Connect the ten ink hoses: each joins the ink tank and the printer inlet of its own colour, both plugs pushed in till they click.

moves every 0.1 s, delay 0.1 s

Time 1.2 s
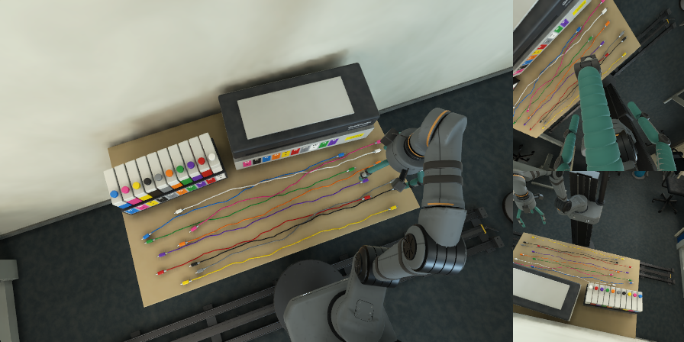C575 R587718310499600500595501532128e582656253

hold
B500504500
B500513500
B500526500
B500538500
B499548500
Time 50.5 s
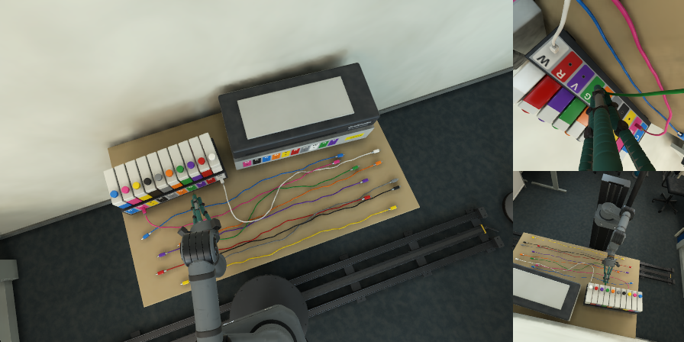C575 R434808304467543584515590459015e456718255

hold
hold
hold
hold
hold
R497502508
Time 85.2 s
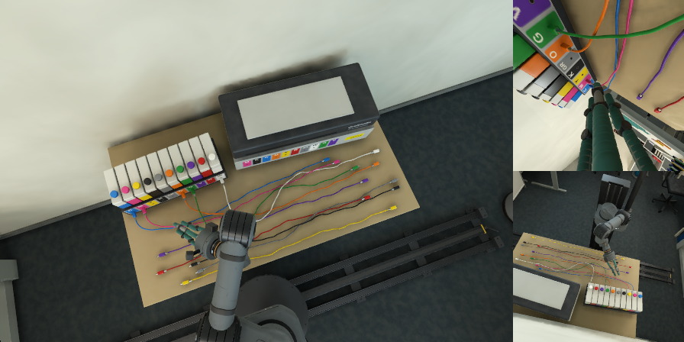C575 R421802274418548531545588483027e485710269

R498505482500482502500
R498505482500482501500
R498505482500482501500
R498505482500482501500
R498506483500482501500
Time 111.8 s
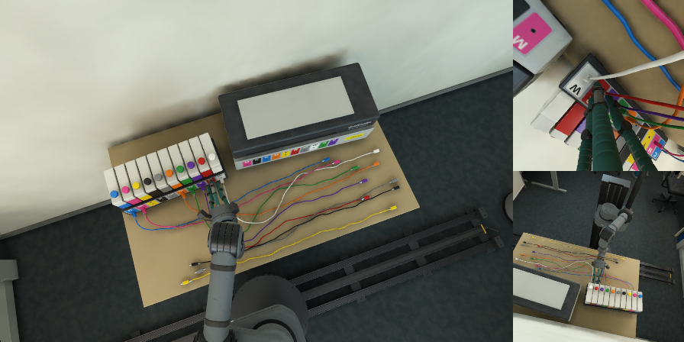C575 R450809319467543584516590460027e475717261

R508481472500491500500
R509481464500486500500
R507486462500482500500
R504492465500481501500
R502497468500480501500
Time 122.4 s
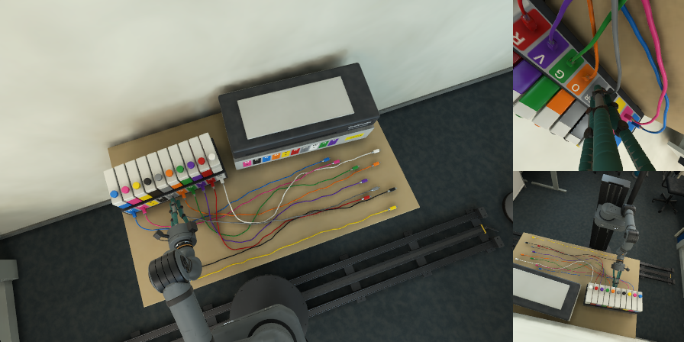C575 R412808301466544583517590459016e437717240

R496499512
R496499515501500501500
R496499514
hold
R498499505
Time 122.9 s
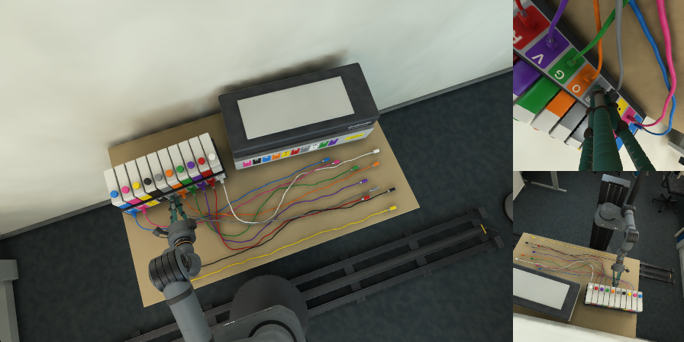C575 R411809303466545582517589458015e437716241

R499499502
R500499499
R501499497
R501499496
hold
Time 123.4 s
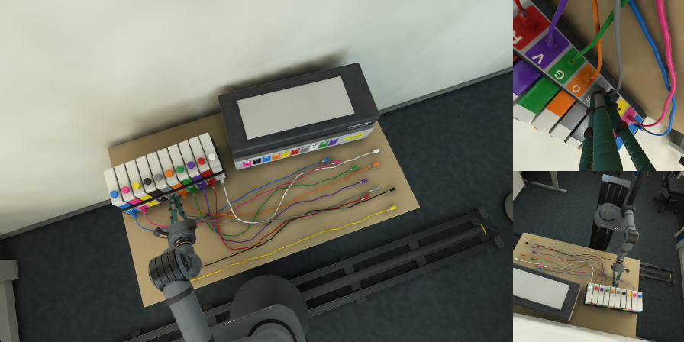C575 R411809303466544583516590459015e437717241

hold
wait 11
R500499499
hold
hold
hold
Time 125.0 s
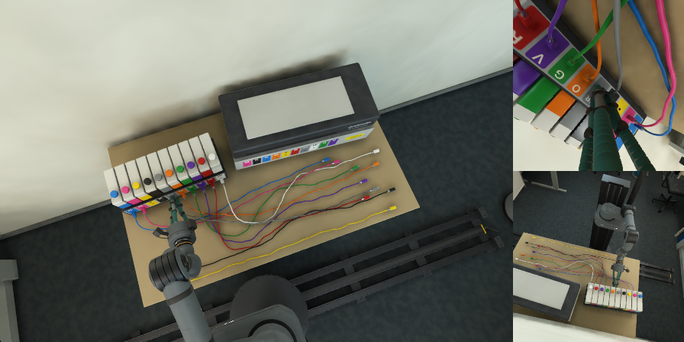C575 R411809303466544583517590459015e437717241

R500499499500500500512
hold
hold
hold
R501500500
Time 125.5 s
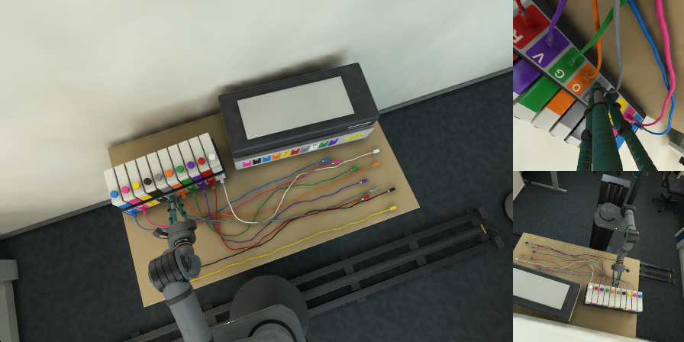C575 R411808303466544583517590459028e437717241

R504493491500498500500
R507485480500495500500
R513481471500490500500
R517482466500485500500
R519488468500483500500
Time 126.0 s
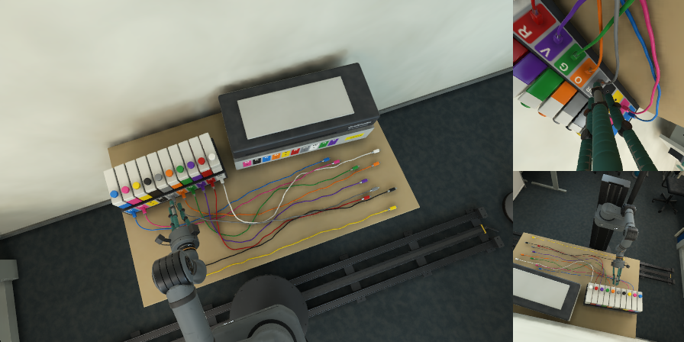C575 R415802293458544579521590461028e448710242

R520495472500483501500
R519500475500482501500e565508526
R519502476500481501500e571510523
R519503476500481501500e571509517
R519504477500482501500
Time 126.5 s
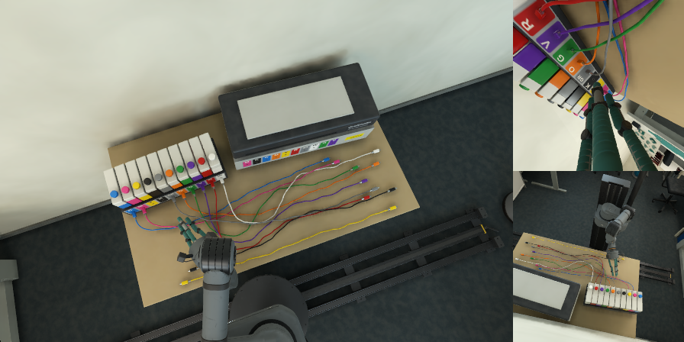C575 R426801279435544562532590470028e481712253

R520504476500482501500
R520504476500481500500
R520505476500481500500
R521505475499481500500
R521505475499481499500
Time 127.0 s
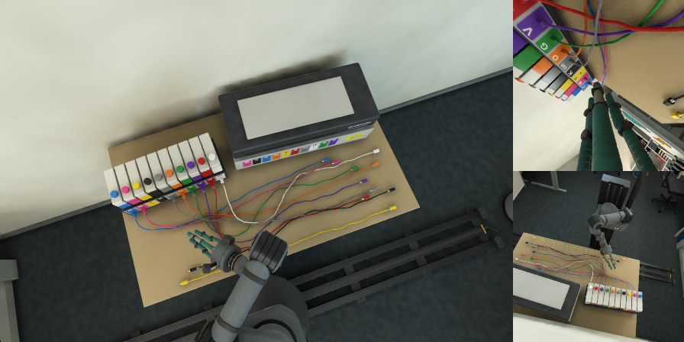C575 R437803266418543538539591483028e510715252

R521506476499481499500
R520506477499481499500e518500502
R520507477500482499500e514500502
R517508478500482499500
R514511480499482499500
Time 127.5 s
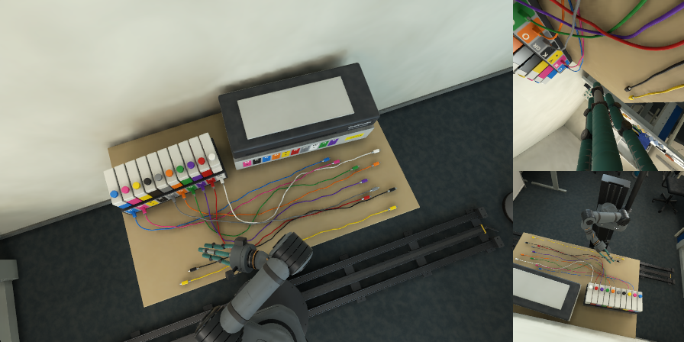C575 R448805253410543509543590496028e521715253

R508515484499483499500
R502516487500484499500
R497517491500486499500
R494517495500489499500
R495512498500494499500
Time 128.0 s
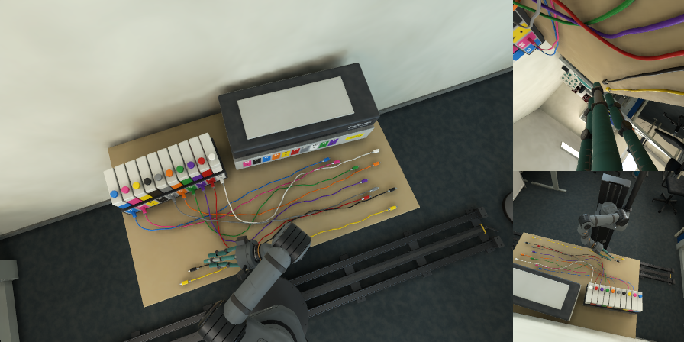C575 R449814245412543481542590509028e517723262

R498505499500498499500
hold
hold
R492500496500498500500
R483501490500496500500
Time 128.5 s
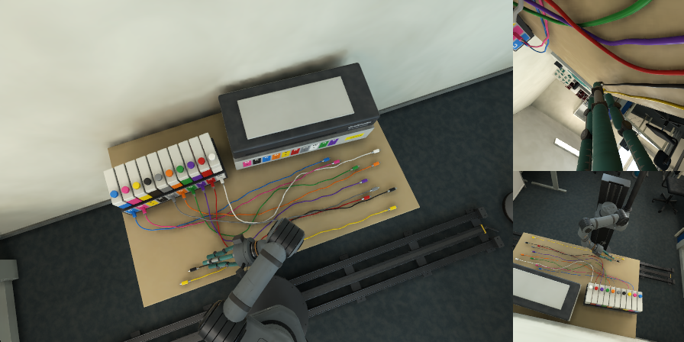C575 R448815245412544480543590510028e515724263

R478502487500495500500
R478502488500495500500
R481504491500496500500
R484507493500498500500
R489511496
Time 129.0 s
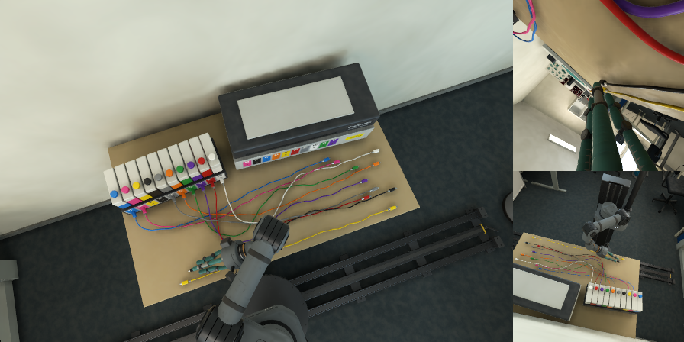C575 R437817239415544472542590514028e503726266

R494513498
R498509499e498508497
R500504500500500500472e499502496
hold
R500503500
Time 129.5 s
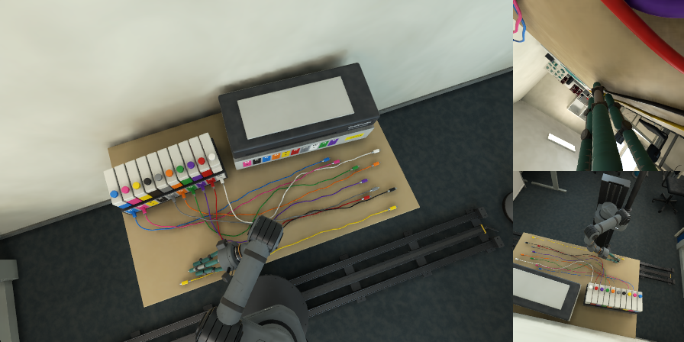C575 R435821238415543471541590514020e502730265

hold
hold
hold
hold
hold
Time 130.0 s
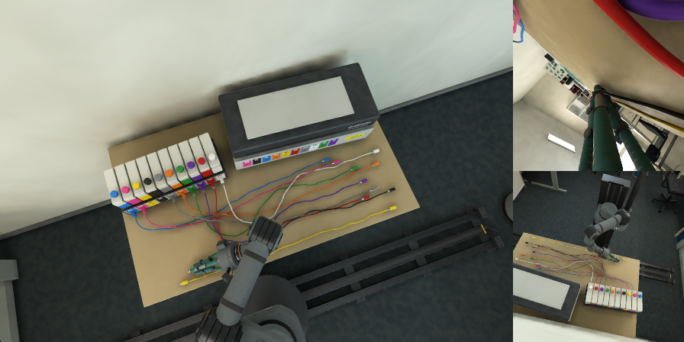C575 R435821238415543471541590514015e502731265

hold
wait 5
R502486501500504500500
R503471504500509499500
R501463508500513500500
R497465513500516501500e510469481
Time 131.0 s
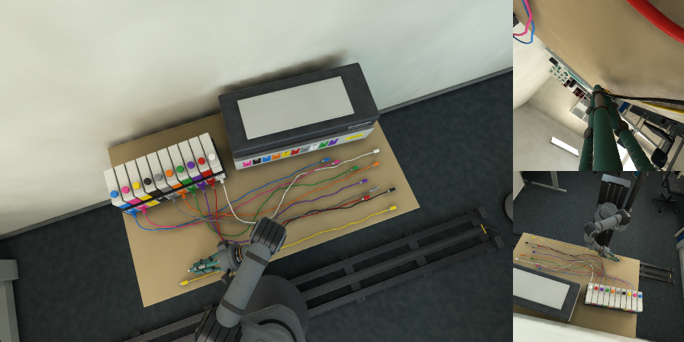C575 R436811240412545482544589509015e506720261

R492474519500518501500
R487484521500518501500
R484492523500519502500
R484496525500519501500
R484498525500519501500e480504494
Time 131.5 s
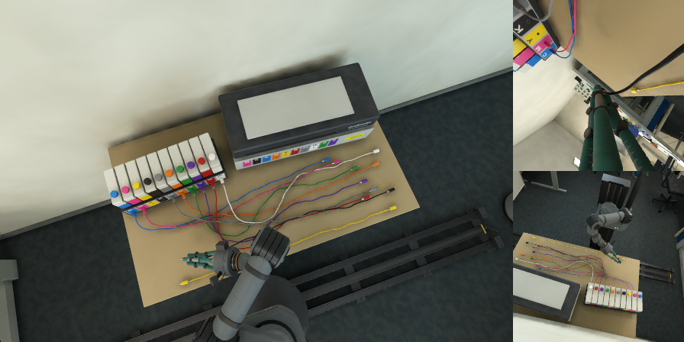C575 R430803250411544509544590495015e502713256

R483499525501519501500
R483500524501520500500
R483500525500520500500
R484500525500520500500
R484500524501519500500
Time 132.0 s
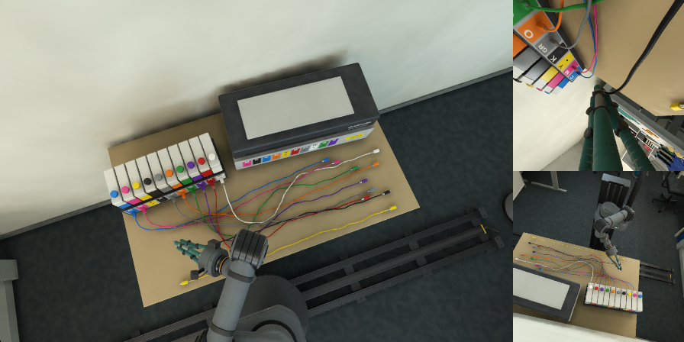C575 R420802265421545542539589478015e483714255

R483500523501519500500
R483500523501519500500
R484500524501519500500
R485501524501519500500
R486502523501519500500
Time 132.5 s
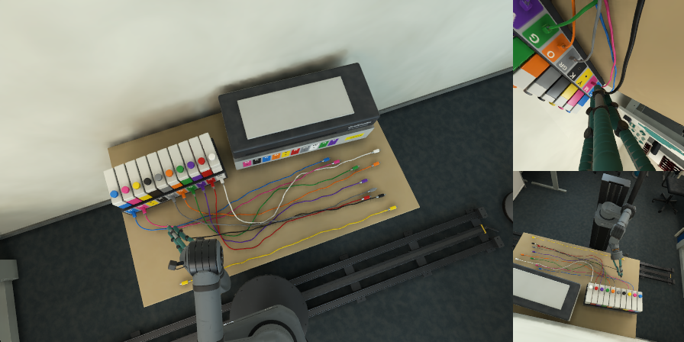C575 R412802276438545564531589468015e452713244

R486504523501518500500
R487507524501516500500
R489509523500515500500
R491510521500513500500
R493510517500511500500
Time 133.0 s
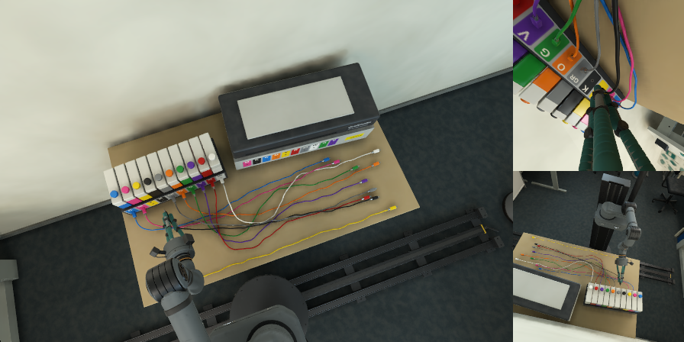C575 R405806290461544581519590460015e433715233

R495506510
R498502503500502500500
hold
R499500500
hold
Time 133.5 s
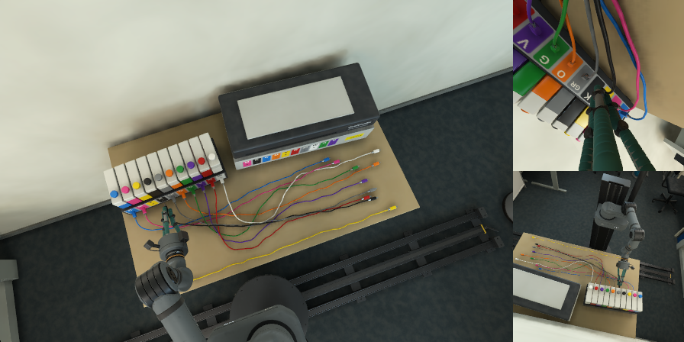C575 R405808292466544583517590459015e430716231

hold
hold
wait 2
R499501501
R496502507
R494502513499501500500
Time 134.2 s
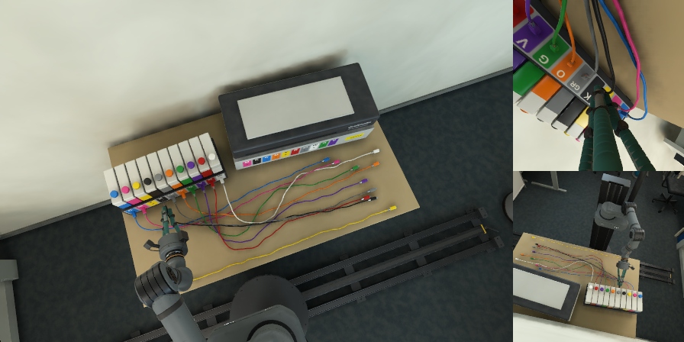C575 R404808294466544583517590460015e429717232

R495501513
R497500509
R497499507
R497499509
R496499512
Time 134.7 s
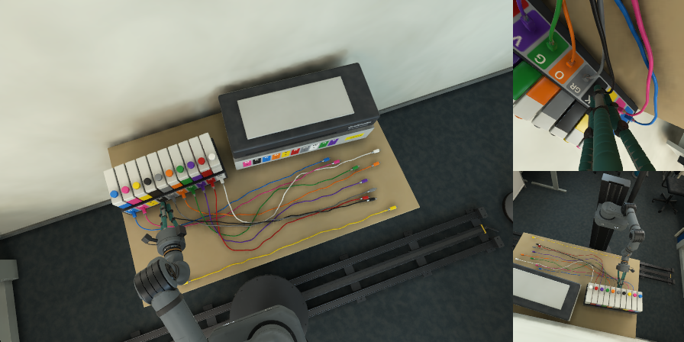C575 R402809298467545583517589458015e429716234

R495499515
R496500515
R497500510
R498499506
R499499502
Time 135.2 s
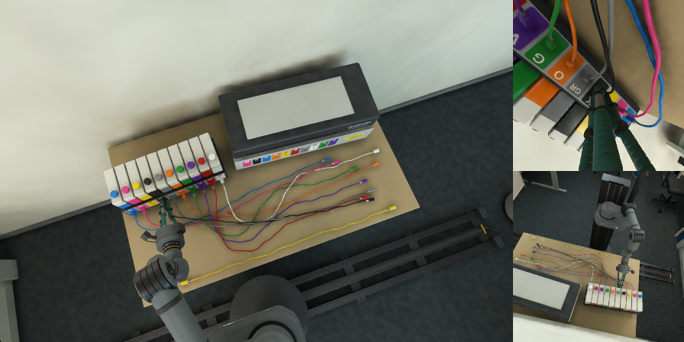C575 R401809299467546582517589457015e429716235

R500499500
R500499498
R500499497
hold
hold
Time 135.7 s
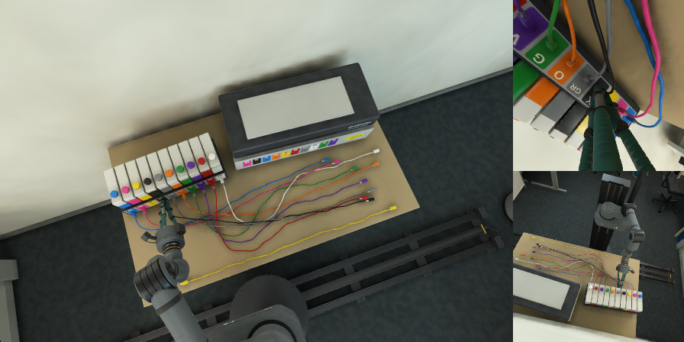C575 R401809299467545583517589458015e429717234

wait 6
R500499499
hold
hold
hold
R500500500
hold
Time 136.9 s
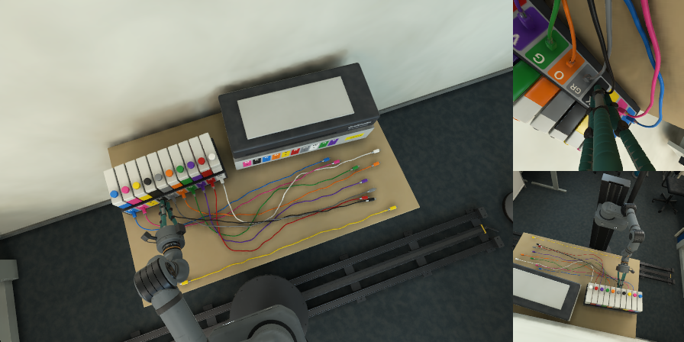C575 R401809299467545583517589458015e429717234

hold
hold
R500500500500500500512
hold
hold
hold
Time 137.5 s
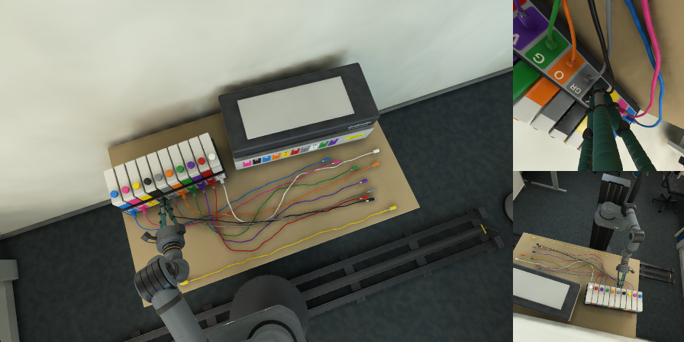C575 R401809299467545583517589459027e429717234

R501499499
R504491489500497500500
R508482477500493500500
R514480468500489500500
R518483463500485500500
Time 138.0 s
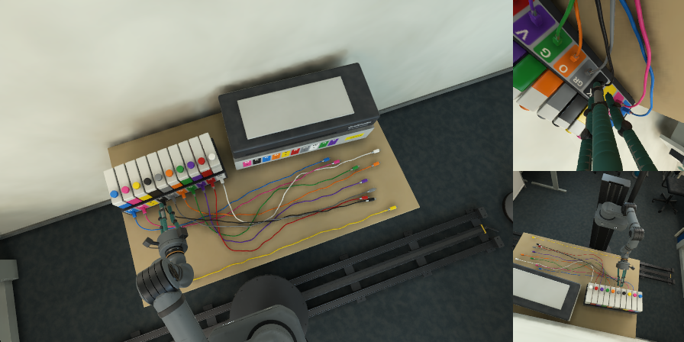C575 R406802288457545578522589461027e435710234

R519490464500482500500
R519497466500481501500
R519501469500481501500
R519503471500481501500
R520503471500481502500e571509515
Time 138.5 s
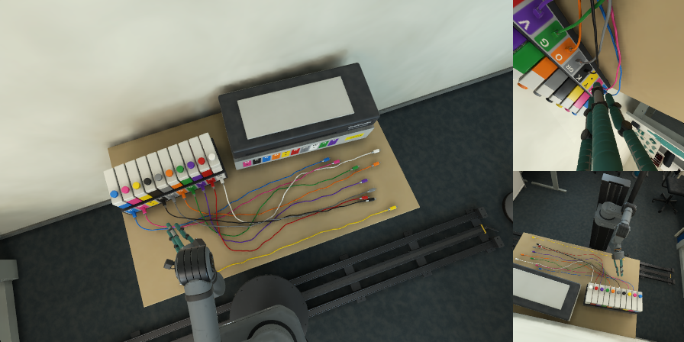C575 R417801271433545560534589470027e462712248

R520503471500481502500e571505503
R521503468500480500500e567505501
R520505469499480500500
R520505471499480500500
R521505470500480500500
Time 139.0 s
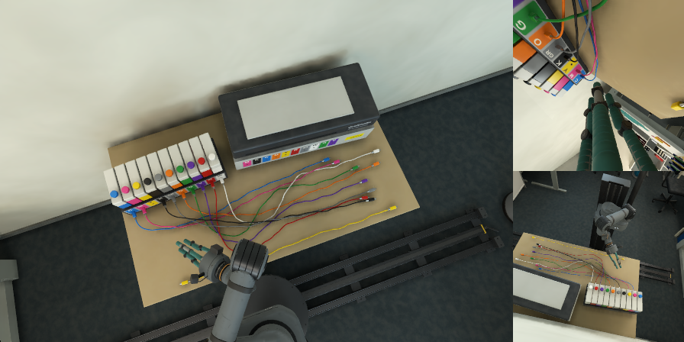C575 R428803255416543534540590484027e496715248

R521505468499480500500
R521505469499480499500
R522506471499480499500
R521506471499480499500
R517508473499481499500e516505511
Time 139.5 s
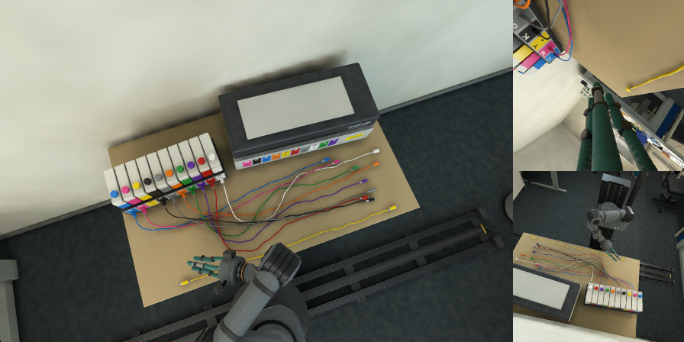C575 R440805239410543503543590499027e513715245

R514511476499482499500e509506514
R509514480500482499500
R503517483500482499500
R496518488499485499500
R493517494499488499500
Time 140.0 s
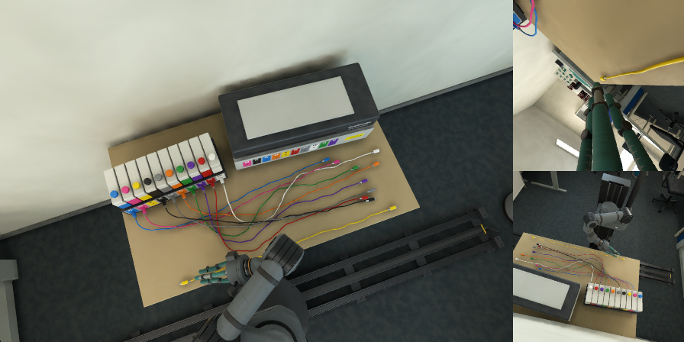C575 R441813230413543476542590511027e512722253

R495511497500493499500
hold
hold
hold
R491501498
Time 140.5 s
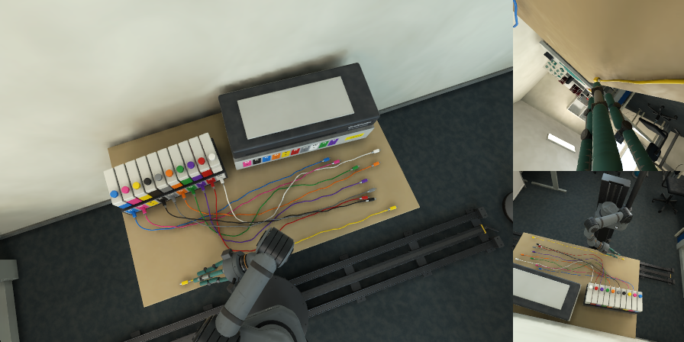C575 R440815229414544473542590513027e508724256

R482502496
R478502494
R479503494e479504499
R481505495e480507499
R485508496
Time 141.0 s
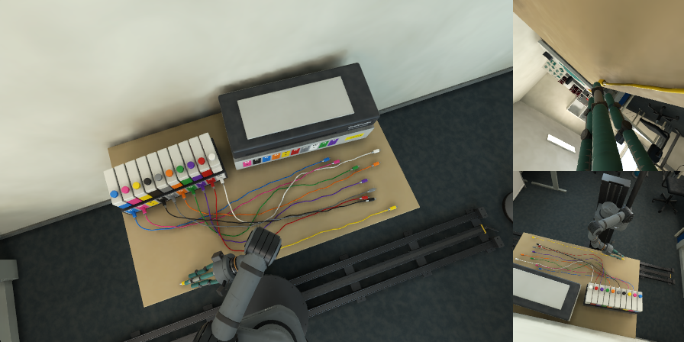C575 R430817226415544472542590513027e498726257

R491510497
R495512499
R498509500
R500504500500500500472
R500504500
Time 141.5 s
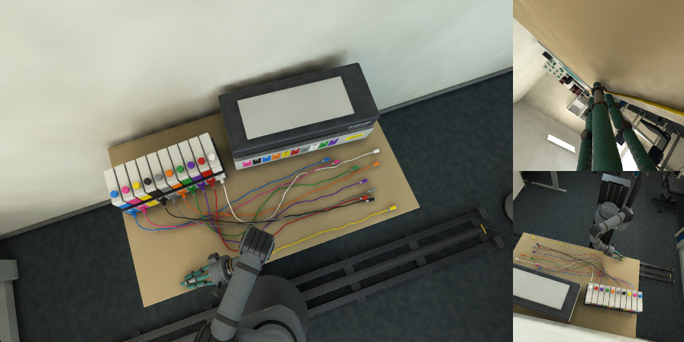C575 R427821225414543472541590513026e496731258

R500504499
hold
hold
hold
hold
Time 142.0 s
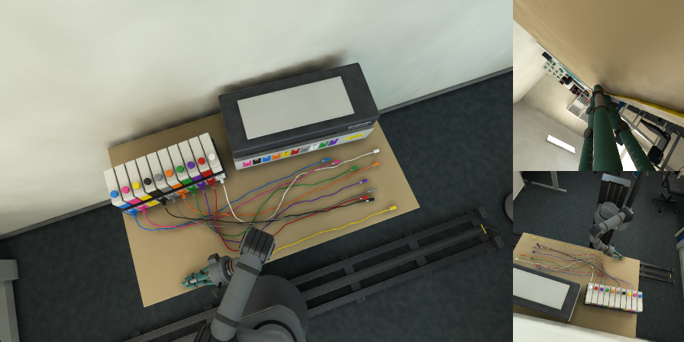C575 R427821225414544472542590513016e496731257

hold
hold
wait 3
R501486503501505500500
R503471505501509500500
R501463509500513500500e513465483
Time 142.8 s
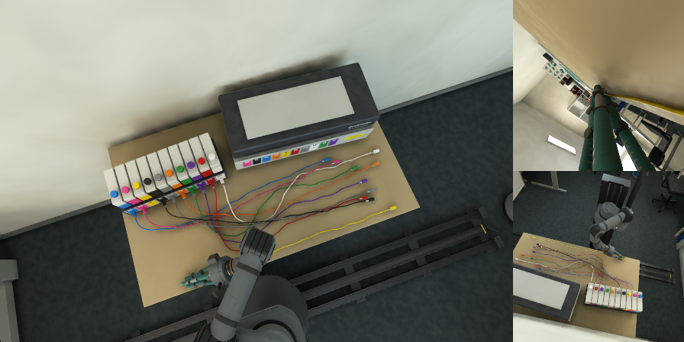C575 R428815226413545479543590511015e499725255

R496464516499517501500e508469482
R490474522499518501500
R486485525500518502500
R484492528501519502500
R483496529500520501500e480503500
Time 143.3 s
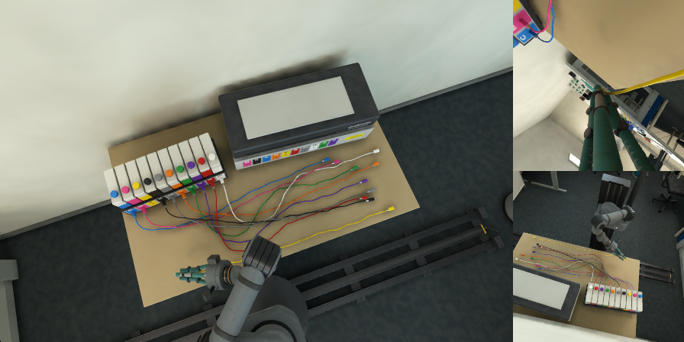C575 R423803238411544507544590496015e497715250

R482498529500520501500e472505501
R482499530501520501500e466508502
R482500530501520500500e455504498
R483500529501520500500e447500490
R483500529501520500500e442498483
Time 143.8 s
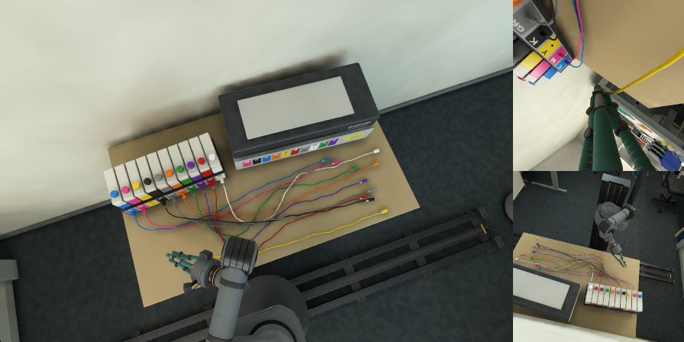C575 R414802252418545535541589482015e475715249

R482499529501520500500
R482499529501520500500
R482500529501520500500
R483499528501519500500
R483500528501519500500
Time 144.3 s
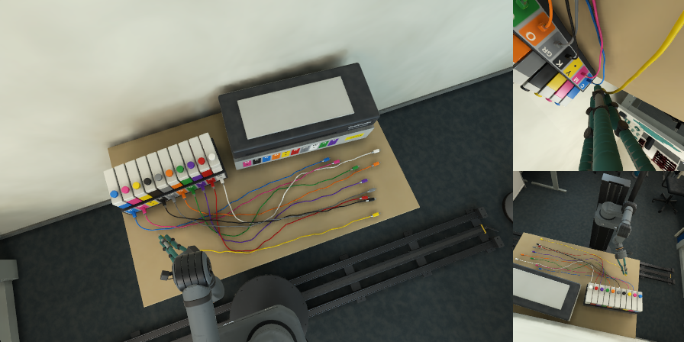C575 R404802269437545564531590468015e446712235

R484502528501519500500
R486504526500518500500
R487507525500516500500
R489509524500515500500
R491511522500514501500
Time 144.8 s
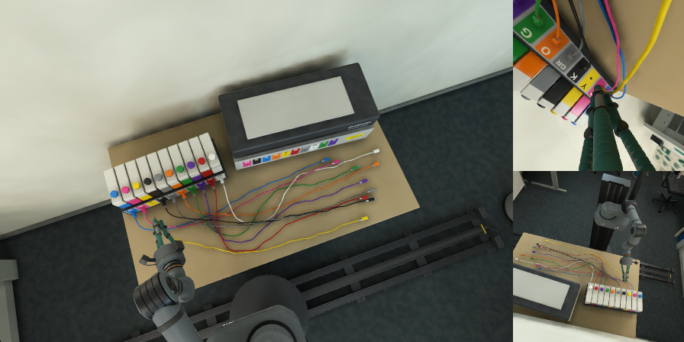C575 R397805284460544581520590461015e427714224

R493510517500511500500
R495506510500506500500
hold
hold
hold
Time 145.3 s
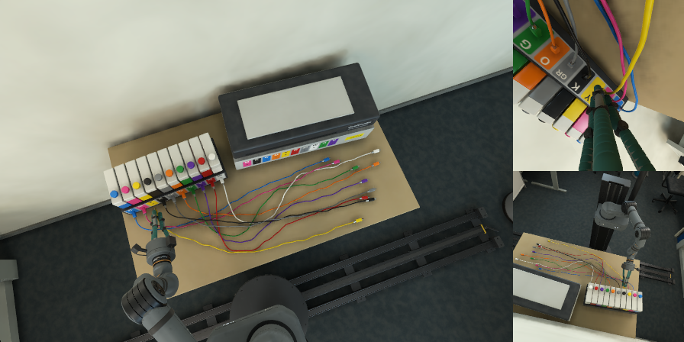C575 R395808289469544584515590459015e423717222

hold
hold
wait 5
R497502507
R494503514
R494503514
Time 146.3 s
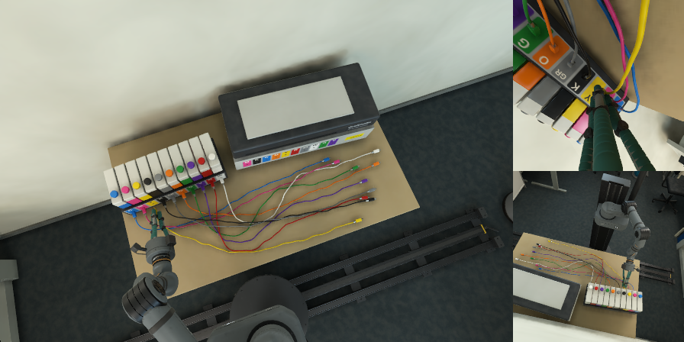C575 R393809292469544584515590459015e422718224

R496501509500500500500
R498499507
R498499509
R497499513
R496499516
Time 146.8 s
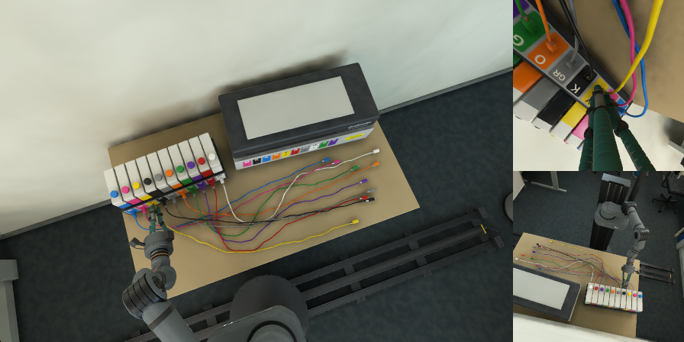C575 R392809294469545584516589458015e422718225

R496499515
hold
R499499507
R499499503
R500499500
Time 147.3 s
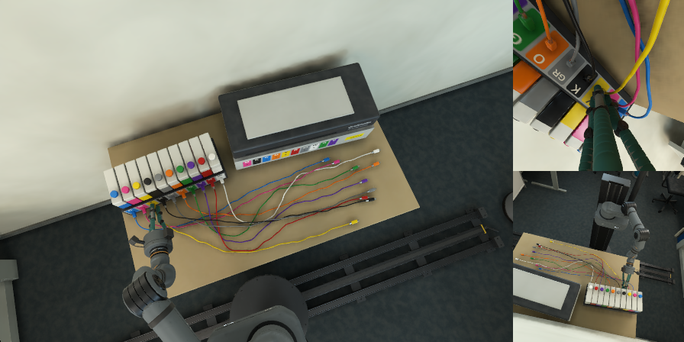C575 R391809295469545584516589458015e422718226

R501499498
R501499498
hold
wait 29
R500500500
hold
